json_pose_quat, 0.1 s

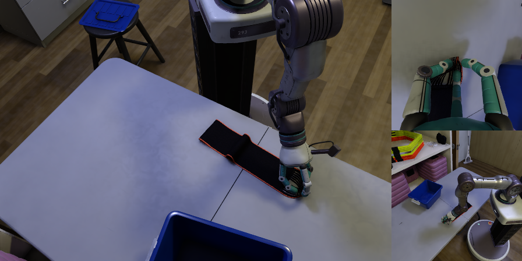R 502 17 17, 65 2 -76, 41 -85 32, 18, tips 0 -15 123, 14 8 123, -13 8 123. Camera 748 -248 799, -53 6 -85, 24 97 -8
{"arm": {"position": [0.502, 0.017, 0.017], "rotation": [0.083, 0.903, 0.258, 0.335], "gripper": 0.018, "thumb": [0.000, -0.015, 0.123], "index": [0.014, 0.008, 0.123], "middle": [-0.013, 0.008, 0.123]}}

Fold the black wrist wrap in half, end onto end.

{"arm": {"position": [0.501, 0.013, 0.014], "rotation": [0.084, 0.904, 0.255, 0.334], "gripper": 0.010, "thumb": [0.000, -0.011, 0.123], "index": [0.010, 0.005, 0.123], "middle": [-0.009, 0.006, 0.123]}}
